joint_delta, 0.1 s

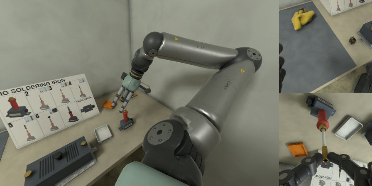R joints 53 129 -25 134 -69 33 27, 334 -457 210, 41 7 -91, -10 99 3, 5, tips 0 -13 145, 23 84 143, 0 10 147, -23 78 145. L joints 88 65 -47 103 -82 21 168, 568 256 268, 42 -62 -67, -84 -53 -4, 126, tips 0 76 145, 23 -74 147, 0 -74 147, -23 -74 147. Torso joints 540. Base. Head -67 31. Camera 88 -83 511, 34 -79 -52, -92 -40 0

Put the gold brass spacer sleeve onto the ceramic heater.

R500496486502501493497495t500507497i500505497m500487495r500500500 B500500500
